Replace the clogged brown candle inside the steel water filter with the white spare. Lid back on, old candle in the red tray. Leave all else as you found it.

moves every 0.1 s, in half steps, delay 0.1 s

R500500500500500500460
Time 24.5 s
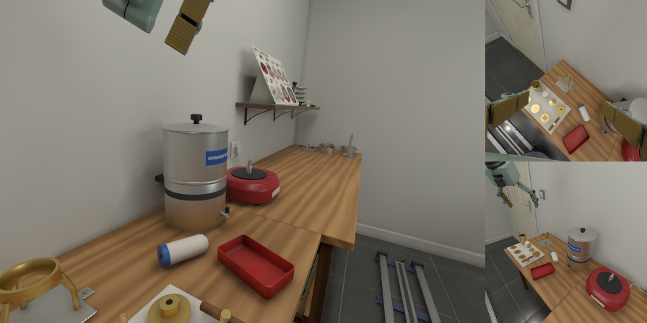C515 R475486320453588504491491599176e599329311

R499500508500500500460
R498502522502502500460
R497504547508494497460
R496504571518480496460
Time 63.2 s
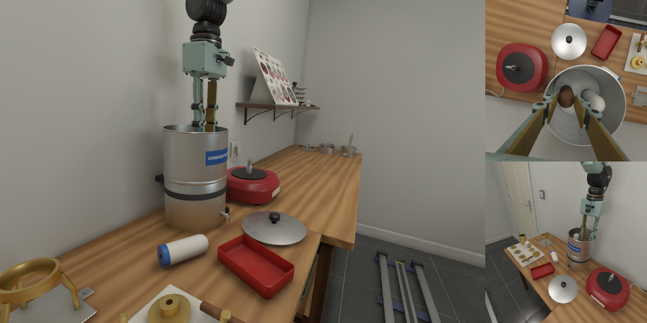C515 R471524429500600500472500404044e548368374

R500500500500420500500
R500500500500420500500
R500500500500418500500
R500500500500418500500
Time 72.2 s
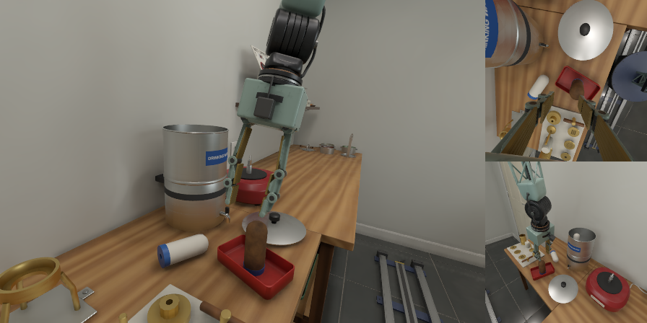C515 R505551364480597487588512454065e553356357

R481506508474576501500
R481506510472574499500
R481506508470574499500
R483506510468574500500
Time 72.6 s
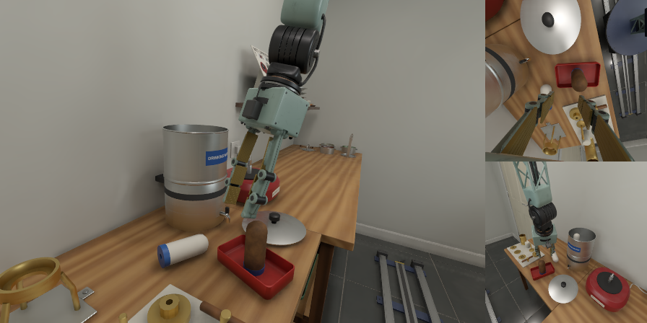C515 R501553366471594482548498412065e553359363

R483506510468572498500
R483506510465570496500
R481506508463570496500
R481508508461570494500
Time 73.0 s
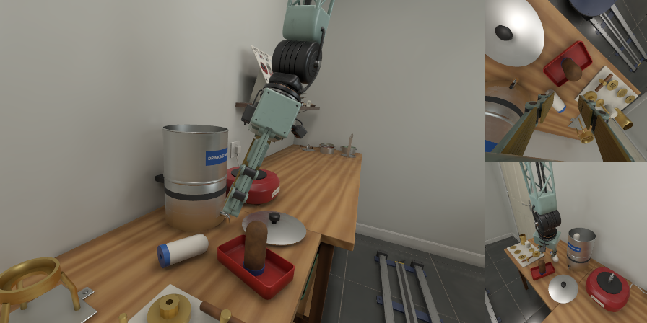C515 R497554368463590477496473404065e552363370

R483506508461568492500
R483506510459566492500
R483506510457566493500
R483506508455566491500
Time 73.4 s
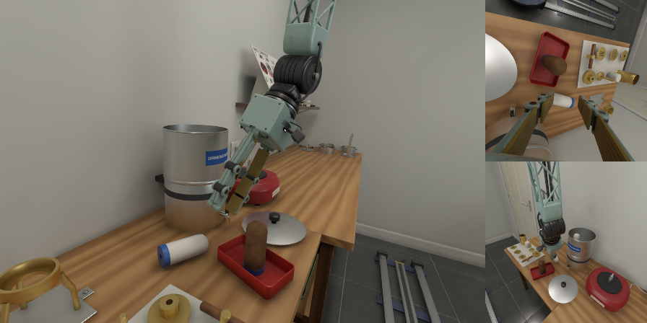C515 R493556370455585472449450430065e551368377

R483508508455564489500
R483508508455562489500
R483506510452562487500
R483506510450562487500
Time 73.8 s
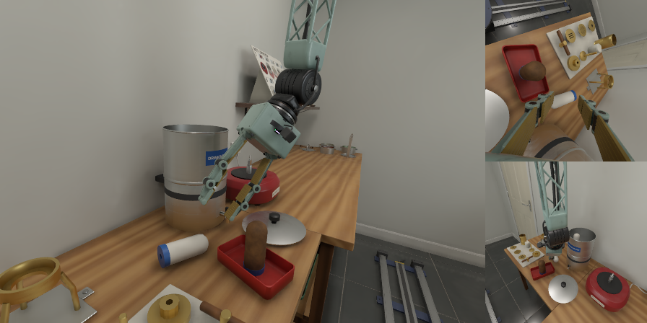C515 R489557371448579467422441482065e549374385

R481508510448560488500
R481506508448558486500
R483506510446558484500
R483508508446554484500
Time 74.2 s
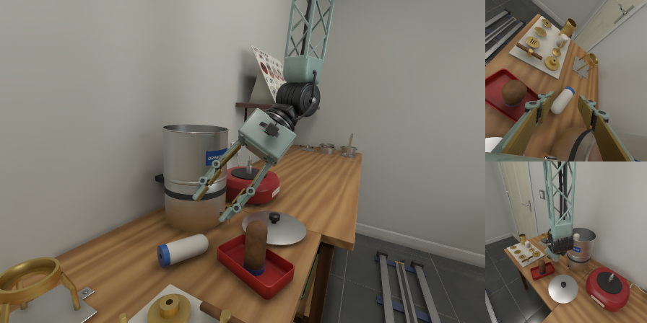C515 R486559374441572463420455539065e548380392

R479510510446552484500
R475516509454542487500
R476524505467530492500
R478530500481516496500
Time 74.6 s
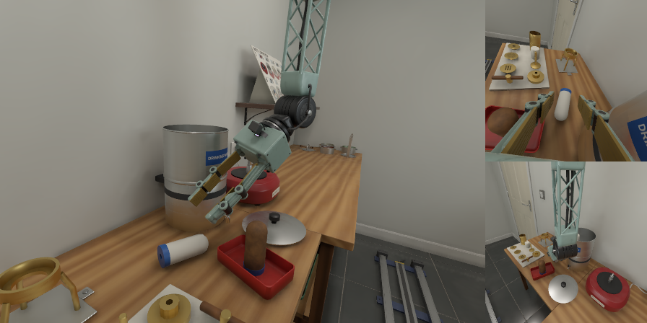C515 R480562375436565460438487578065e545390400

R483530496
R492518497
R498508498
hold
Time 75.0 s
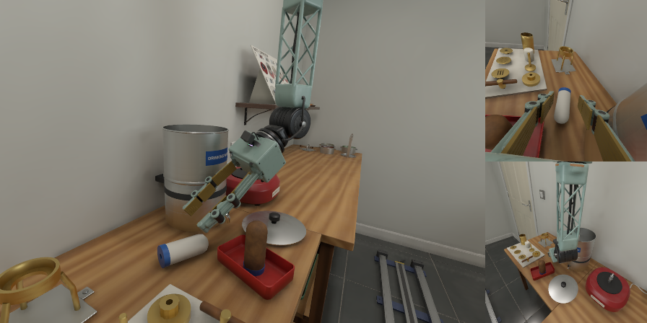C515 R478567375435564459440490579065e541395402

hold
hold
R498508498
R493520495
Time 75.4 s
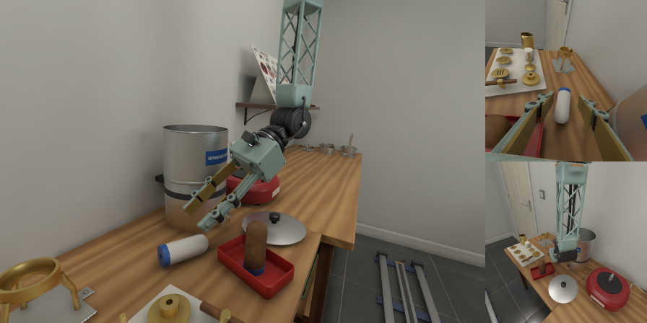C515 R478567375435564459440489579065e541395402

R487534491
R485544488500502500500
R483546488
R485540490
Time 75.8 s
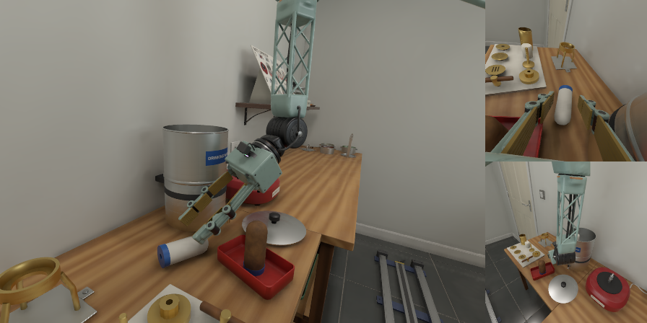C515 R475575373435564459440490580065e537401402

R487538491
R487536491500498500500
R487530493
R491520495
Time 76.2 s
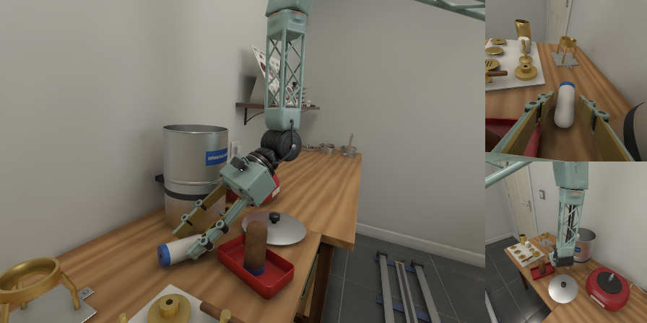C515 R472583371435564458440490579065e531410403

R498512496
hold
hold
R500500500502500500468
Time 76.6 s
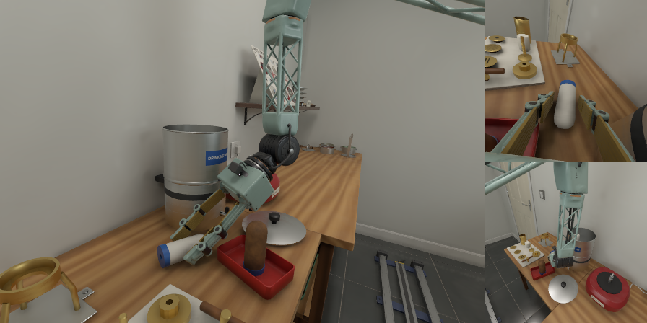C515 R471585370435564459440490579065e529413403

R498500500
R498500500500500500500
hold
hold
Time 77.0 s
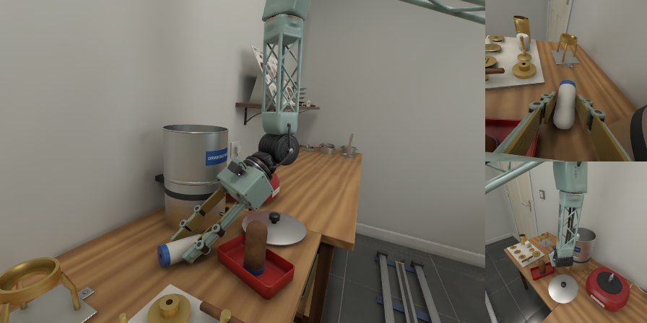C515 R471585370435564459440489579046e529413403

hold
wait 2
R506488501
R508474503
R508450495504496502500
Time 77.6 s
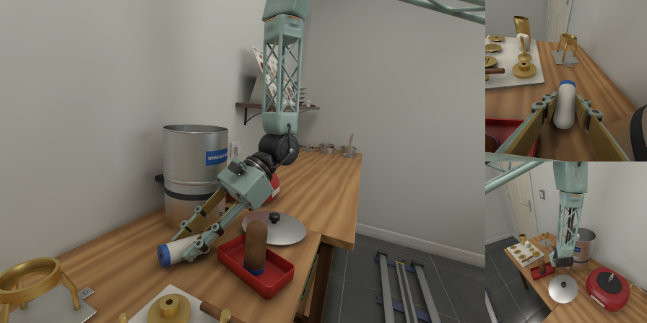C515 R471584370435564459440489579046e529412403

R502432482510486501500
R496420464522466502500
R491420455532448500500
R487428457540440498500
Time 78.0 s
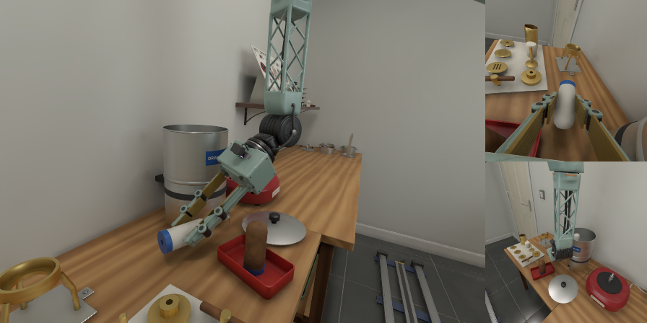C515 R472571367439567458431482570046e534397395

R490436463546438497500
R488440467548438501500
R486442467551440502500
R489446471553442502500
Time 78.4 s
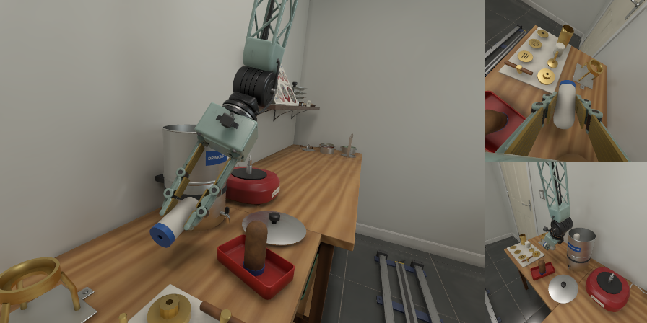C515 R470557358459581458409467525046e537377373

R487452473553444504500
R481456478555446506500
R478462480557452506500
R468470487557470510500
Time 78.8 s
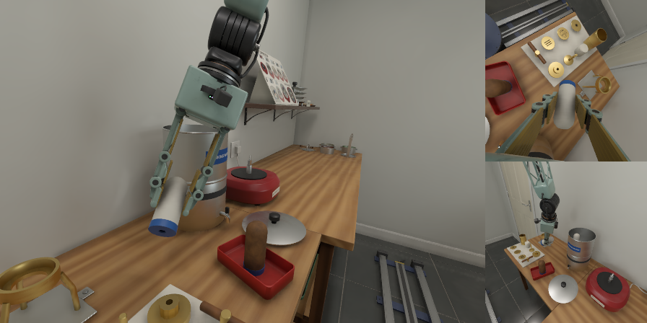C515 R468547353470593478410465472046e541363351

R459482496556488514500
R455506515554500514500
R451528530554500512500
R450550544551484510500
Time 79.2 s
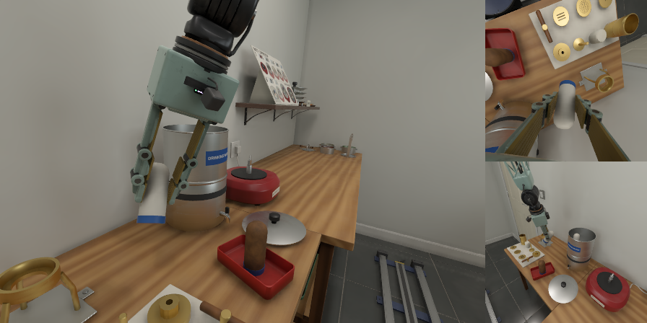C515 R459545354464592516418477448046e537361329

R455562549551468508500
R453566551543460509500
R455570551537456508500
R459568551527462507500
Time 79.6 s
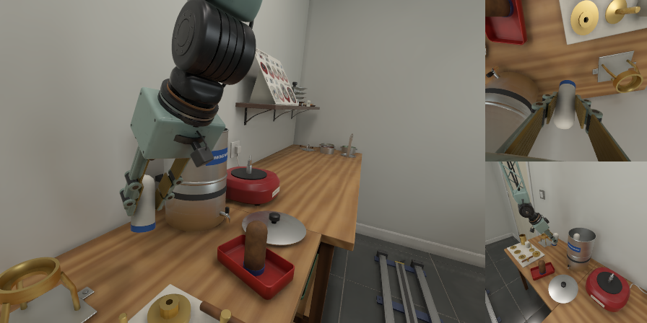C515 R450556363454582534431492428046e523374328

R461568549515476508500
R472560537507488505500
R486544520
R497524506
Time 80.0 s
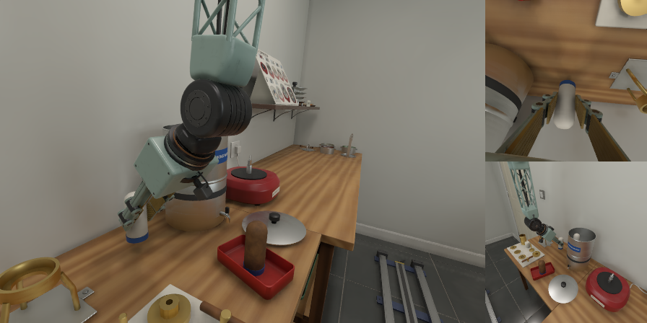C515 R442570372444575535447500415046e511390338

R500510502500500498500
hold
hold
hold
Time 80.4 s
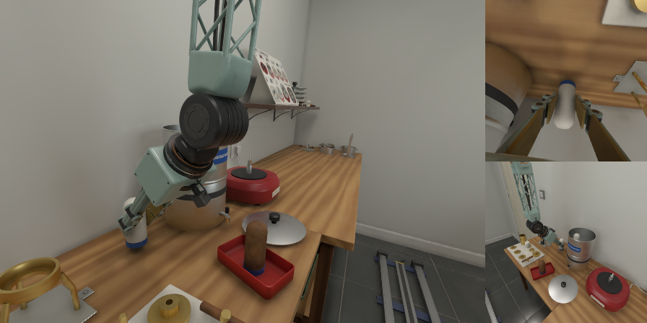C515 R441573373444576534448500415046e509393339

R500508500
R500514500
R500520500
R500520500
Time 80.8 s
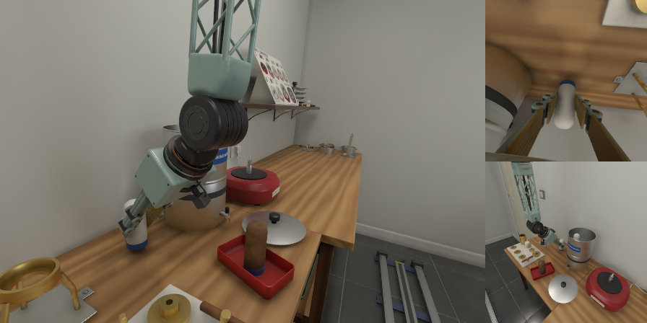C515 R441575373444576534448500415046e508394340

R500516500
R500514502500500500520
R500508500
hold
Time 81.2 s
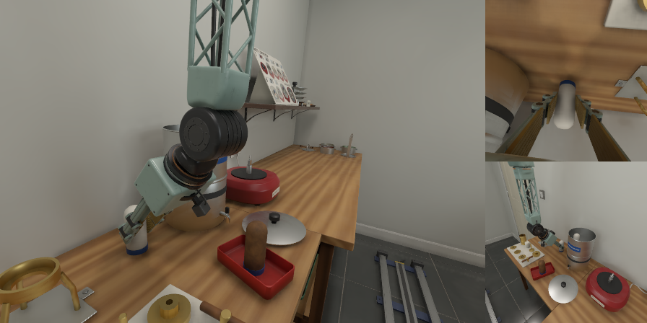C515 R441578373444575534448500415046e506398340

hold
hold
hold
hold
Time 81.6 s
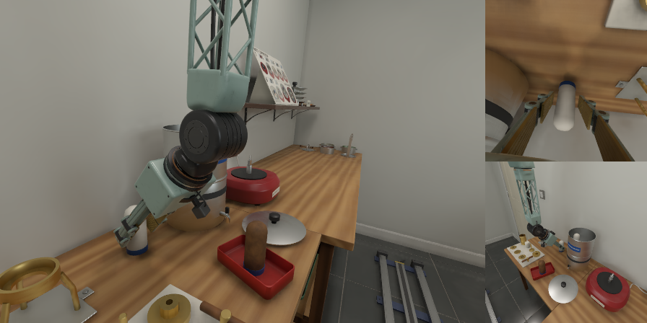C515 R441579373444575534448500415066e506398340

hold
R498492500496500498500
R498484502491498493500
R496478502482494484500
R496478500473492475500
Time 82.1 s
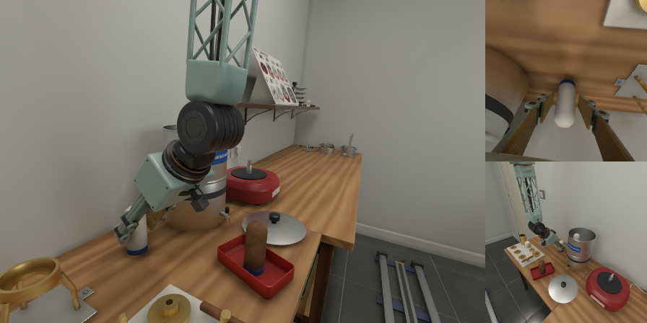C515 R441577373447579531448498414066e508396341

R496476504468498469500
R496474504468506469500
R494476501471510471500
R494476503475510473500
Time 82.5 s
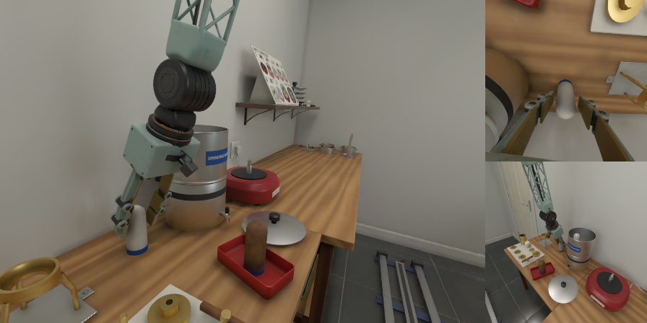C515 R440572374464592513446491416066e516387347

R494478503479508472500
R492478499484498468500
R494480501490488463500
R494478503496486468500
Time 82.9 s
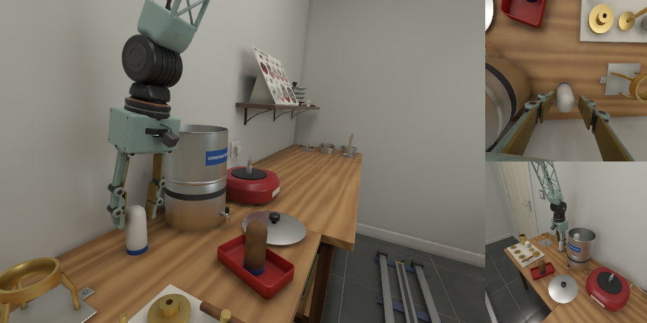C515 R439567374490599500444494418066e516389351

R494480505500490478467
R496488504501494490500
R498498502
hold
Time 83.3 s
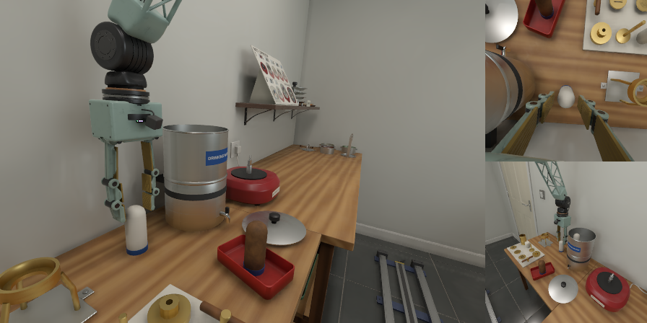C515 R438564375500600500448500415050e513392351

hold
hold
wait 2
R500488500
R500468500
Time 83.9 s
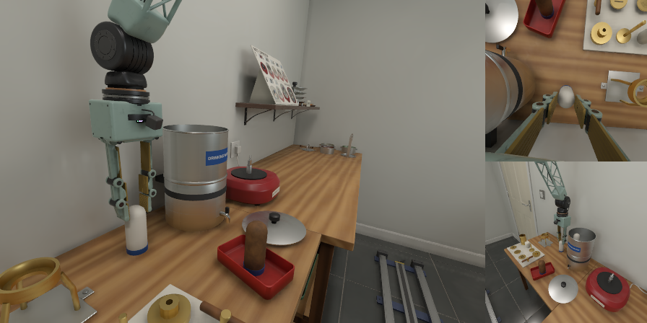C515 R438564375500600500448500415045e514391350

R503436506500496500500
R505410510500490500500
R510396515500476498500
R512390519500460498500
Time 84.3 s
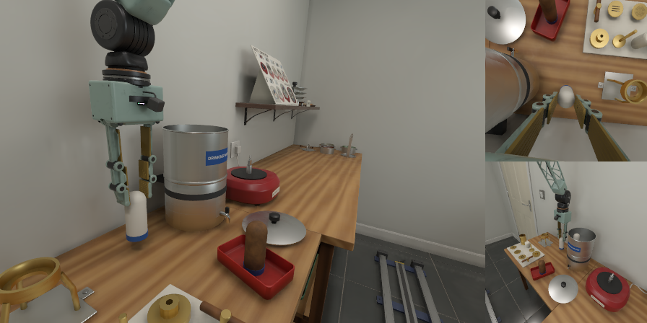C515 R439549376499600500452500412045e522381349

R510388521500442498500
R512388519500430498500
R512388519500424498500
R512390519500422498500
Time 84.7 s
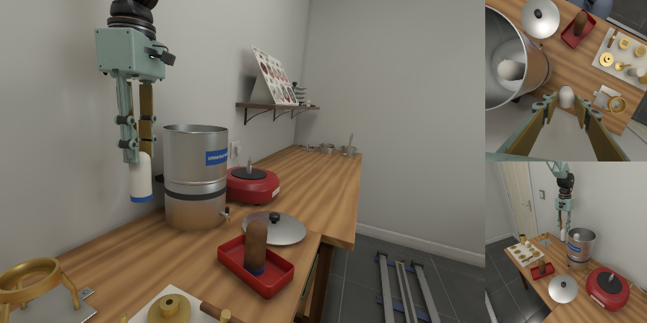C515 R441528380500600500488500401045e530372348

R512388521500422498500
R513392523500424500500
R515398527500424500500
R520406532502424500500
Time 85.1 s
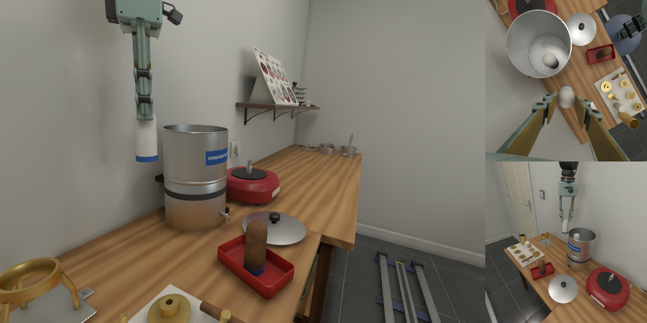C515 R445502385500600500551500414045e543361347

R525420542502426500500
R532434551500428498500
R535450563500430498500
R542462572500432498500
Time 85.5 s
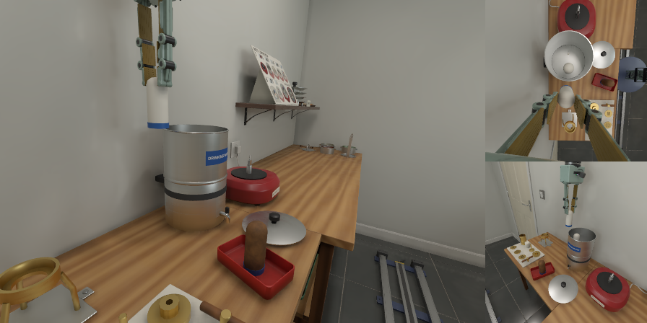C515 R450486395500600500589500454045e551356350

R549476581502434500500
R554486591502434500500
R557494594502434500500
R554502593502434500500
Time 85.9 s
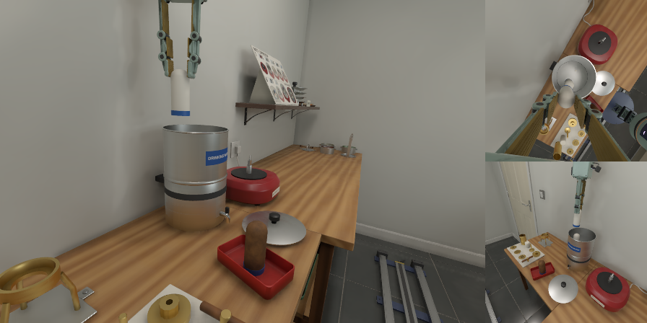C515 R461481412499600499600501502045e557354358

R549518579502434498500
R537540562504434498500
R522570538504438498500
R512590517504448500500
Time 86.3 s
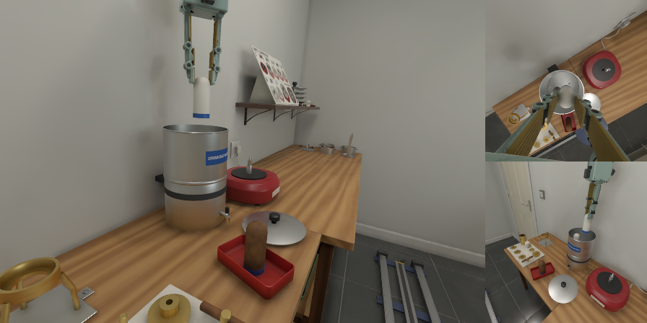C515 R470485427499600499590501544044e559356365

R502598504502466500500
R500592498502482500500
R498588496
R500582496500498500500
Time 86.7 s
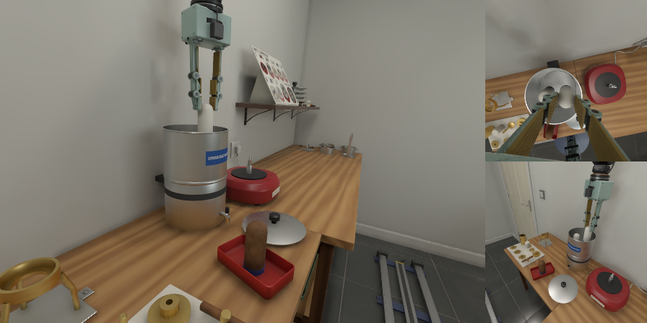C515 R471505430500600500574500567044e554362370

R500562498
R500540500
R502516498
hold
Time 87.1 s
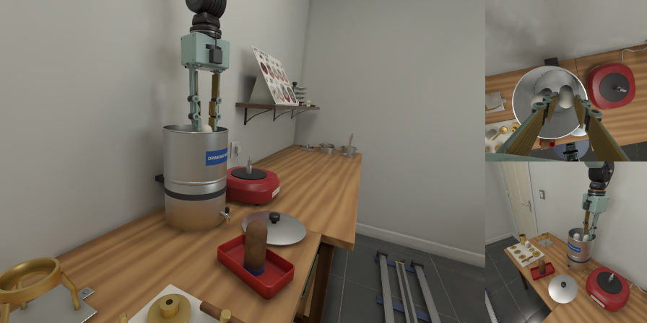C515 R471519429501600500574500568044e549367373

hold
hold
R498506500
R498514502
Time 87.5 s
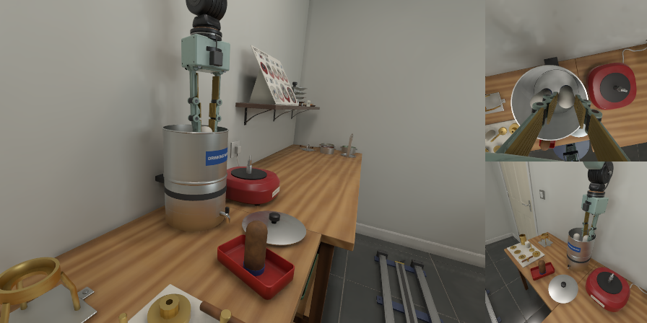C515 R471520429500600500574500567045e549367373

R500516502
R502512500
R500510498
R500510500
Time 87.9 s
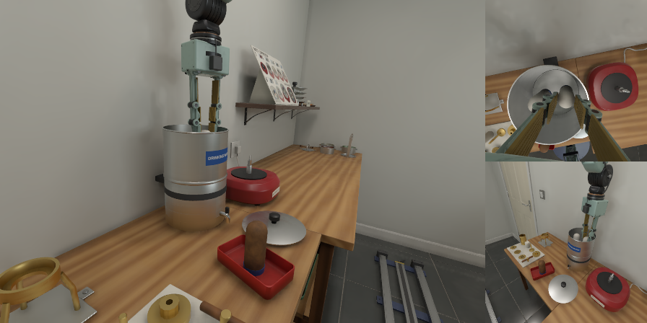C515 R471523429500600500574500567044e548368374

R500506500
hold
hold
R500502500500522500500
